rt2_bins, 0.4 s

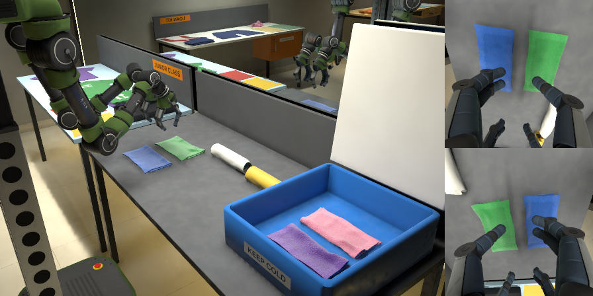R 540 -49 986, -1 0 -100, -100 -1 1, 44, tips 0 -31 145, 12 30 146, -12 30 146. L 538 85 986, -1 0 -100, 100 1 -1, 44, tips 0 31 145, 12 -30 146, -12 -30 146. Base. Camera -207 -1568 1644, 51 75 -42, 82 -57 -4

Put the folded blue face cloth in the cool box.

0 115 137 106 129 137 126 172 128 128 128 128 128 128 128 128 128 116 137 105 127 138 127 177 128 126 128 128 130 128 128 130 128 128 128 128
